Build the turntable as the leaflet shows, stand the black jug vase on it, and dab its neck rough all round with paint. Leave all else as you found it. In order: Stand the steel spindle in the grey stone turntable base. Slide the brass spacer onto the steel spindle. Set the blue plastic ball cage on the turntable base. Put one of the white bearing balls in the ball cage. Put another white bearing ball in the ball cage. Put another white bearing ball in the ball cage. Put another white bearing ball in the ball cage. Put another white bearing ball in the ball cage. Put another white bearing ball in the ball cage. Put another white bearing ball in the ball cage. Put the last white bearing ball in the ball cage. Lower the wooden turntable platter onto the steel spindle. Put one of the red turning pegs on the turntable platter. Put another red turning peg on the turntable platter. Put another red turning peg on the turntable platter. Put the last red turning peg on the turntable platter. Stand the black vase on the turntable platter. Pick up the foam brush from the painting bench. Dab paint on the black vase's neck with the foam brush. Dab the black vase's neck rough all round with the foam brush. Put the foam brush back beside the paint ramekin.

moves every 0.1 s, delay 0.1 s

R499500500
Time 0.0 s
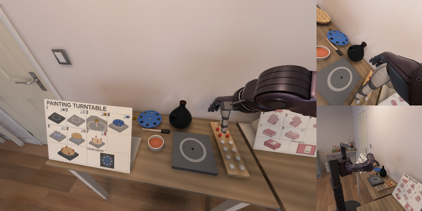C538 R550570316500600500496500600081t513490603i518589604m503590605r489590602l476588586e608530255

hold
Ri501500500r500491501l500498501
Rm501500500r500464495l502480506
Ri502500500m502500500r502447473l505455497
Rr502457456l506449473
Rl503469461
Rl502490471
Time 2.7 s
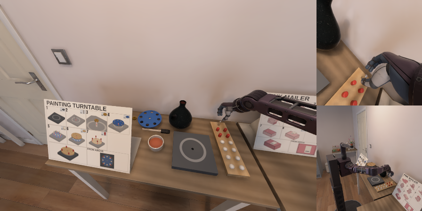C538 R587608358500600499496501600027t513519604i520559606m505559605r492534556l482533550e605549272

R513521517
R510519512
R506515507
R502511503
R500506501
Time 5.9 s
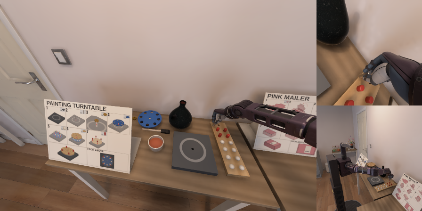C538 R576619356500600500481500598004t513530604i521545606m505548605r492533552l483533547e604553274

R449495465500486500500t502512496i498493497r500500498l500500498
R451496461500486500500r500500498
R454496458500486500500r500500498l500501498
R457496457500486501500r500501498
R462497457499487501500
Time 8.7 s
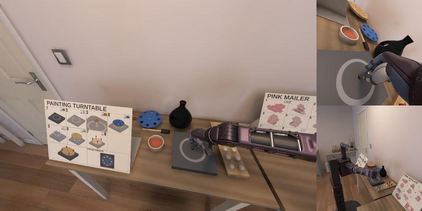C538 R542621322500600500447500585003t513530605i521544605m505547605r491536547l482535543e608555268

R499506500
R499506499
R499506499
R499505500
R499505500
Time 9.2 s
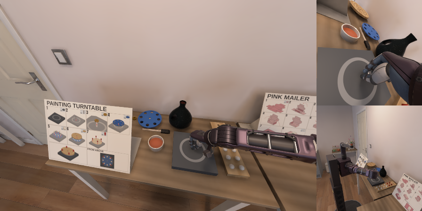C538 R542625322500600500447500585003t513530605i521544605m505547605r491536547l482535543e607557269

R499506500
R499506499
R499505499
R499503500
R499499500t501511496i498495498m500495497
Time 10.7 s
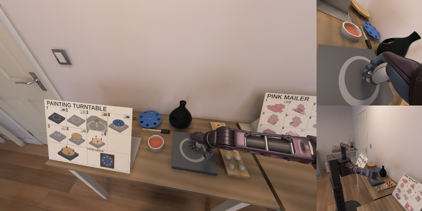C538 R542627323500600500445500584006t513529604i521545606m505549605r491536547l482535543e607557269

R499490500t500492500i501514500m500509500r500500502l500500502
R498481500500501500500t500494500i500511499m500506500r500499503l500499503
R486480505500502500500t500497500i499506499r500499506l500498505
R471483512i499501500r500499505
R459490518500500500500r500500503l500500502
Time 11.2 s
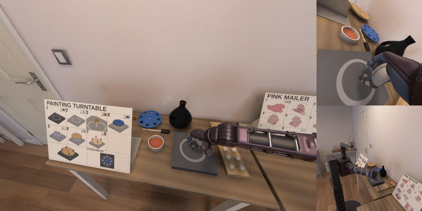C538 R539620324500600500446500584023t513522604i520557605m505557605r491534552l481533547e604555273

R454496520500499500500r500500502l501500501e469494542
R458500518r500500502l501500501
R464499515
R476499509l500500501
R484499506l500500501
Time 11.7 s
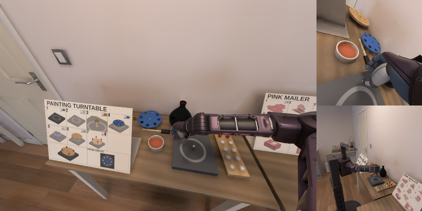C538 R519619333500600500445500584022t513522604i520557605m505557605r491534555l482533549e591553290

R492500502
hold
hold
R500499499500499500500
hold
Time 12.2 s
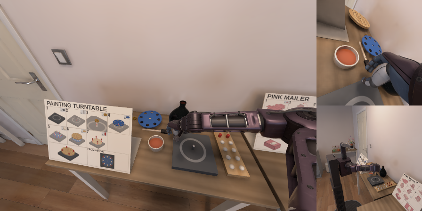C538 R516619334500600500445500584022t513522604i520557605m505557605r491534555l482533550e589554291

hold
R499500500
Rt499494501i499507501m500495497
Rt499483502i497519502m499483484
Rt500474500i496527500m499480469
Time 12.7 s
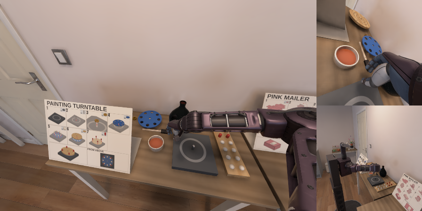C538 R516619334500600500445500583029t512516606i519565607m505549600r491534555l482533550e589554291

Rt501474498i494524497m500487466
Rm501496475
hold
Rt500497499
hold
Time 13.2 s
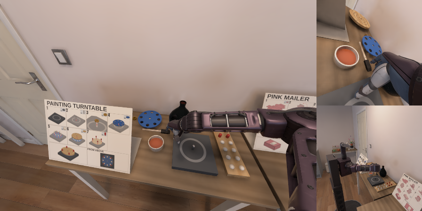C538 R516619334500600500445500583059t513490603i513587604m505536563r491534555l482533550e589554291

R499499499
R499495499e500494500
R499488499e500487500
R499480499e501480500
R499474499e501476499
R499471499e501474499
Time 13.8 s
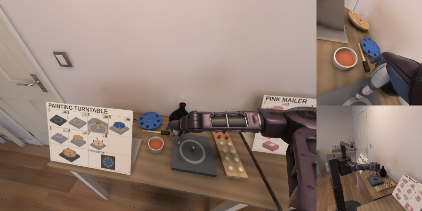C538 R516619334500600500445500583060t513490603i513588604m505536563r491534555l482533550e589552291

R499473499e501475499
R499475499e501476499
R499480499e500480500
R499479500e500480500
R499480500e500480500
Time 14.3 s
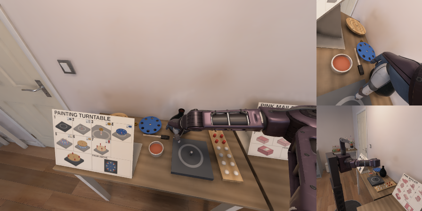C538 R516617334500600500445500583060t513490603i513588604m505536563r491534555l482533550e589551291

R499486499e501483500
hold
R499499499
hold
hold
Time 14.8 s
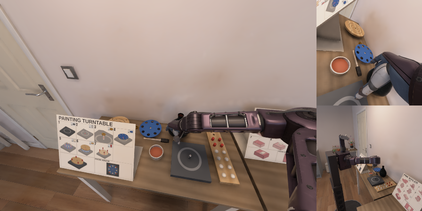C538 R516619334500600500445500583060t513490603i513588604m505536563r491534555l482533550e589554291

hold
B500501499
B504507495
B511518488
B518531480
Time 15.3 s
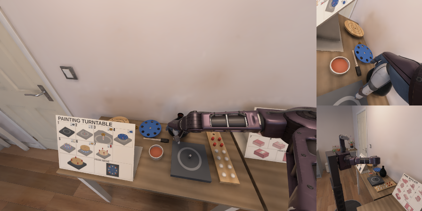C538 R516619334500600500445500583060t513490603i513588604m505536563r491534555l482533550e587554292

B525543472
B529550467
B531552465
B530550467
B527546469
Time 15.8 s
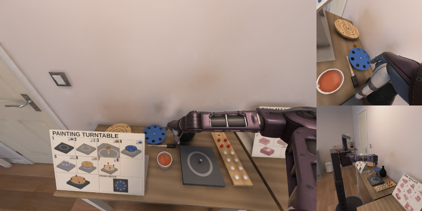C538 R517619334500600500445500583060t513490603i513588604m505536563r491534555l482533550e590553291

B522537475
B514525483
B507513492
hold
hold
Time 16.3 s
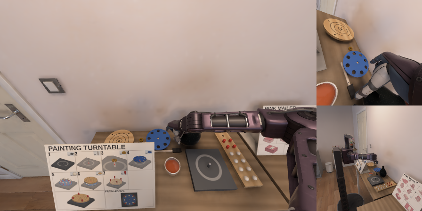C538 R517619333500600500445500583060t513490603i513588604m505536563r491534555l482533550e590553291

hold
hold
hold
hold
hold
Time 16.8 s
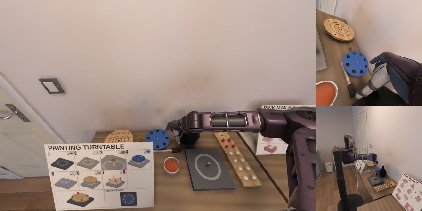C538 R516619334500600500445500583060t513490603i513588604m505536563r491534555l482533550e589553291

hold
hold
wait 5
R498500500t500502500i500499500
R491505503t500509500i499491499
R482512507t500514495i499488492
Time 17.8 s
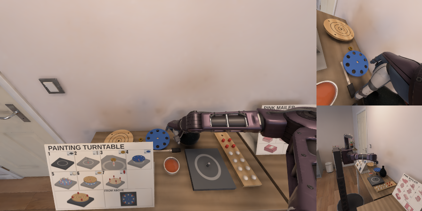C538 R516619334500600500445500583057t513491603i513586605m505536563r491534555l482533550e588554292

R473519512t500515489i500489490
R466524515500499500500t500512488i501491488
R461527517t500509492i501492494
R459529518501499500500t500502500i500497499m500501499e458520521
R458530519t500500499i500498499
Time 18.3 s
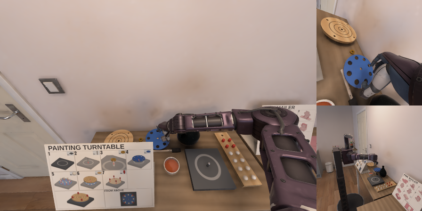C538 R501631341500600499444501583028t513511592i513567593m505536563r491534555l482533550e571563303

R458530519501499500500t500503498
R458529518t500502497i500499498
R460529518501499500500t500503499i500498499
R461529517i500497499
R465528516t500501500i500499500e453521500
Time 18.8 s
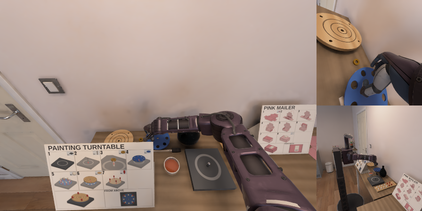C538 R480646351501600499443501582025t513513590i513565591m505537562r491534555l482533550e547575307

R472526512t500501500i500498500e460518497
R480523509501499500500t500499500i500501500
R489518505t500499500
R496513502i500501500
R500507500
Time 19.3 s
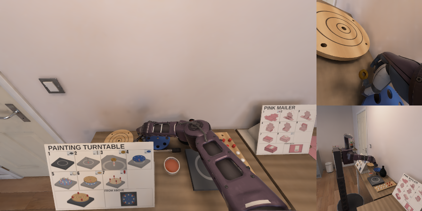C538 R469658356500600500442501581025t513514591i513565591m505537562r491534555l482533550e533582305

hold
hold
hold
R499500499
R499502499
R498504499
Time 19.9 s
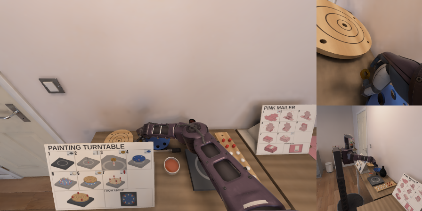C538 R469660356500600500442500581025t513514590i513565591m505537562r491534555l482533550e532583305

R499505499
R499506499
R500506499
R500506499
R500505500
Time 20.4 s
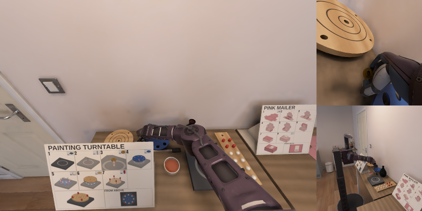C538 R469663356500600500442500581025t513514590i513565591m505537562r491534555l482533550e531585304

R499503499
R500499499t500501500
Ri500500501
hold
hold
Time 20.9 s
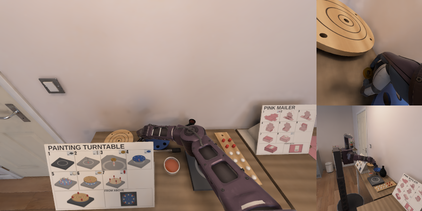C538 R469663356500600500442500581024t513514590i513565591m505537562r491534555l482533550e531586304

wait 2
R499500499t501504500i501495500
hold
Ri500495500
Rt500502500i500495500
Ri500495500
Rt500503500i500495500
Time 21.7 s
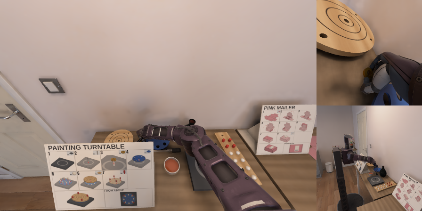C538 R469663356500600500442500581016t514519590i514558591m505537562r491534555l482533550e531586304

Rt500503500i500495500
Rt500500499i500499500
Rt500503499i500497499m500500499r500500499
R500501499t501506498i501494497m500500497r500500498l501500498
Rt501507498i501493497
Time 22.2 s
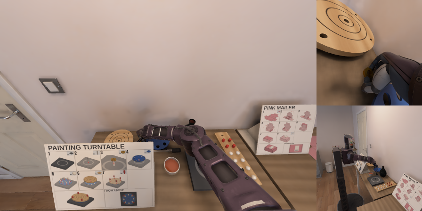C538 R469663356500600500442500581013t514521590i514555591m505537561r491534554l482533549e531586304

Rt500507498i501491497m500500497r500500498
R499501499t500507498m500500497r500500498l501500498
Rr500500498
Rm500500497r500500498l500500498
hold
Rm500500498r500500498l500500498
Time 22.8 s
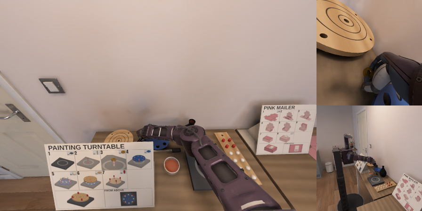C538 R469663356500600500442500581012t515521591i514555592m505537555r492534551l482533546e531586304

Rm500500498r500500498
hold
Rm500501498r500501498l500501499
hold
R500501499
R500498499
R500493499
R502482498
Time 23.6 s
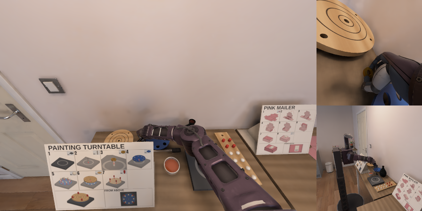C538 R469662356500600500442500581013t515521591i514555592m505538552r492535548l482534544e532585304

R507470495500498500500
R520460489500494501500
R534455483500490500500e554462507
R548460477500487500500e564460500
R555471473499485500500
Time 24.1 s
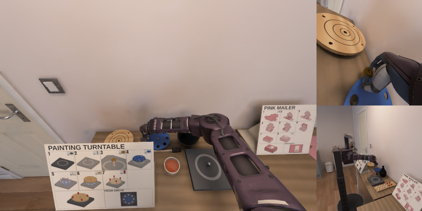C538 R482644350500600501433499574013t515521591i514555592m505538552r492535548l482534544e553570307

R560483470499484500500
R561492469499483500500
R562499469499482500500
R562502469499482500500e550486471
R562504469500483500500e554503461
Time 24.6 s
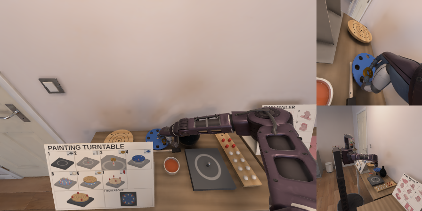C538 R513639336500600500414499551013t515521591i514555592m505538552r492535548l482534544e582559297

R562505469500483499500e552512455
R562505469499482499500
R562505469499482500500
R562506469499482500500
R561505470500483500500
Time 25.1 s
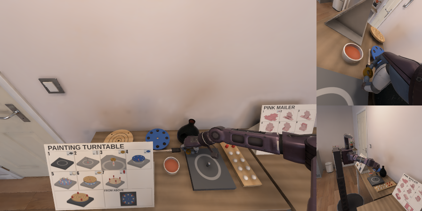C538 R545642321500600500403500523013t515521591i514555592m505538552r492535548l482534544e604566273

R553507474500485500500
R543509479500488500500
R526512487499492499500
R512513494499496499500
R503509498
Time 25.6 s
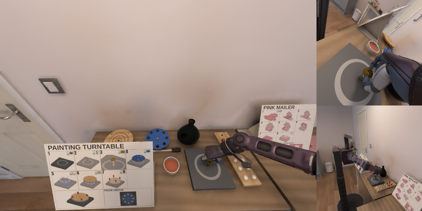C538 R564647312499600500400499505013t515521591i514555592m505538552r492535548l482534544e609568263

Rt499506497i502491495r500501499l500501499
hold
hold
R499499501
R499499502e499497503
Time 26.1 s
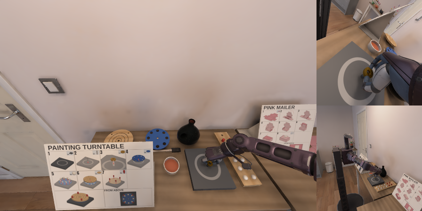C538 R564648312500600500400500504013t514521591i515555592m505538552r492536547l482535543e609568263

R498500503
R498503501
R499505500
R500505499
R499505500
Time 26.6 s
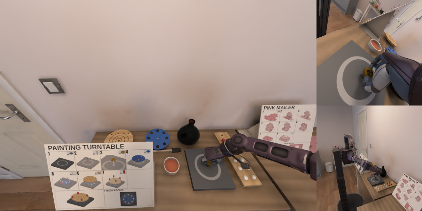C538 R564650313500600500400500505013t514521591i515555592m505538552r492536547l482535543e608568265

R499506500
R499506500
R499505499
R499505499
R499505499
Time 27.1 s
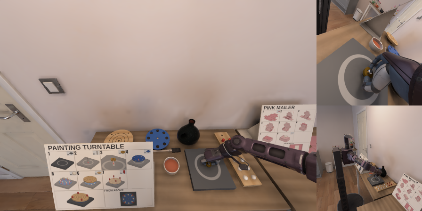C538 R564653313500600500400500504013t514521591i515555592m505538552r492536547l482535543e608570266

R499506500
R499506500
R499505500
R499505499
R499506499
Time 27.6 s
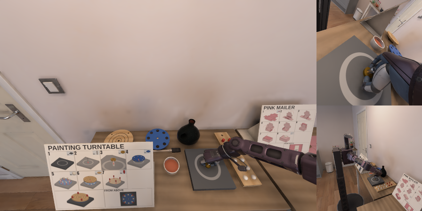C538 R564656313500600500400500505013t514521591i515555592m505538552r492536547l482535543e607572267

R499505499
R499499499
hold
R499499500
hold
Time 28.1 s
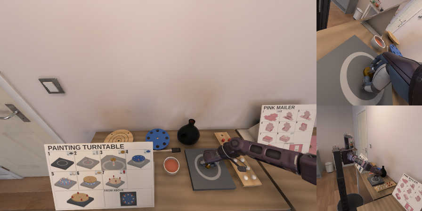C538 R564656313500600499400500505013t514522590i515556591m505538552r492536547l482535543e607572266

hold
hold
R499499500500499500500t500504499i501493498
R499499499501498500500t500501500i500498500
R499499499501498500500t500499500i500501500
R499497500500499500500t500496500i500504500
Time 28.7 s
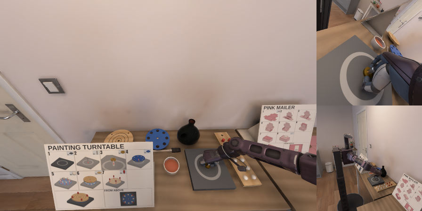C538 R564656313500600500400500503014t514521591i515556592m505538552r492536547l482535543e607572267

R499491500t499494500i499506499
R499483500500501500500t499491500i499509499m500499505r500498502l500499501
R499478499t499495500i499506500m500498506r500498505l501498505
R499477499500502500500m500499507r500499504l500499503
R499482499m500500505l500499502
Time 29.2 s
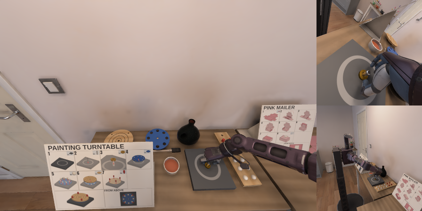C538 R564648313500600500400500504026t513513591i514565592m505536558r492534551l482533546e609568264

R499488500m500500504r500500502l500500501
R499494500
Rl501500501
Rr500500502l500500501
Rl500500501
Rr500500502l500500501
Ri500501502m500500501
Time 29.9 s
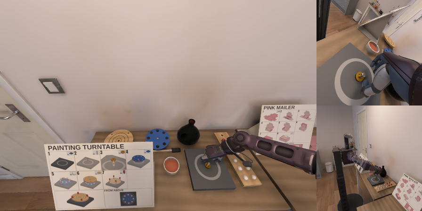C538 R564645313500600500400500504026t513513591i514566592m505536562r492534555l482533548e609567263

Rt501497506i500506508m499501510
Rt501489512i502515512m499510528l500500501
Rt502481512i503517510m499535539
Rt499481506i506515504m501546531
Rt499489501m501538515l501500501
Rt498495499m501524502
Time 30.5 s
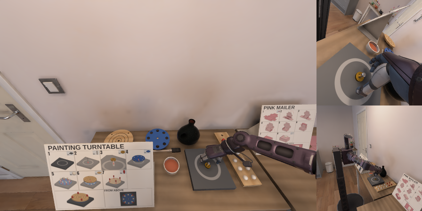C538 R564645313500600500400500504075t514493604i518587605m505574605r492534555l482533549e609567263

Ri501501500
hold
hold
hold
R496496502502495499500t500516501i500488501m500488500
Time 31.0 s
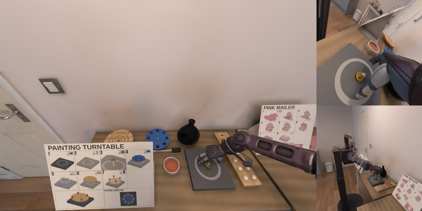C538 R564645313500600500400500504081t512490603i520589604m505589605r492534555l482533550e609567263

R491492505505489498500
R486488508508482496500t500513500i500488500m500489500
R482488510510477495500t500511500i500489500m500488500
R481489512511474495500t500514500i500488500m500488500e491496519
R480491512511473495500t500515500i500489500m500488500e490495520
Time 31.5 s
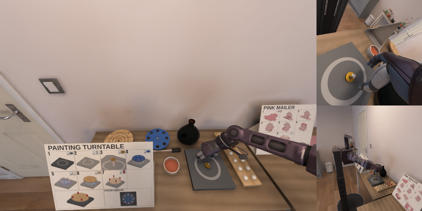C538 R557640318503599514404507473045t512512605i520569606m505570605r492534555l482533550e607566269

R481492512511473495500t500512500i500488500m500488500e489496520
R481494512511473495500t500502500m500491500
R481496512511473495500t501503499i500497499m500497499
R481497512511473495500t500502500i500496500m500495500
R481498512511473495500t500504499i500497499m500498499
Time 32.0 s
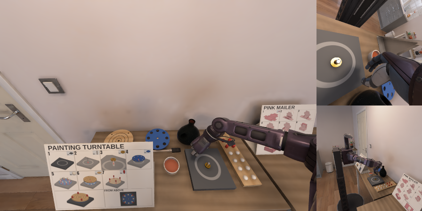C538 R548637325500594535429524434023t513522604i520558605m505558605r492534555l482533550e600565279

R481498513511473495500t500507498i500495499m500496499r500500498l500500498
R482499513511473495500t500501500i500499500m500499500r499500500l500499500e485497518
R482500512512474495500t500504500i500498500m500497500r500500499l500500499
R482500512512474495500t500498501i500501501m500500501r500500501l500500501
R482501512511473495500t501504499i500498499m500497499r500500499l500501500
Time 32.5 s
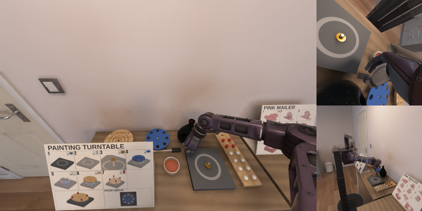C538 R538637332487585550469544416014t513527604i520554605m505554605r492534555l482533549e593565288

R482501512511473495500t500497500i500501500m500501500r500500501l500500501
R482502512511473495500
R482502513511474495500t500496501e486497512
R483503513511474495500t500498501
R482504514512473495500
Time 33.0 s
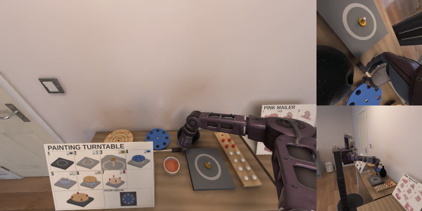C538 R529637339468577555513561422018t513524604i520555605m505555605r492534555l482533550e585564294

R482506513512473496500
R482509513511474496500
R483514513511475495500
R484524511508481496500
R487531507506487498500
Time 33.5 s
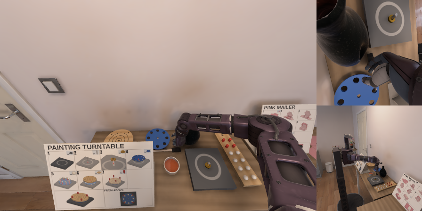C538 R520644346450570550547571448018t513524605i520555605m505555605r492534555l482533550e576568299

R491527503503494499500
R495518501
R498508500
hold
hold
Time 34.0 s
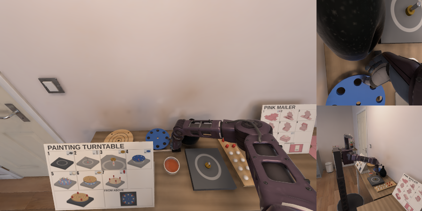C538 R518653347447569549551572453018t513524605i520555605m505555605r492534555l482533550e573574300

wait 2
R493499501e494497503
R487499502500501500500
R486499502
R490500501
R494500501
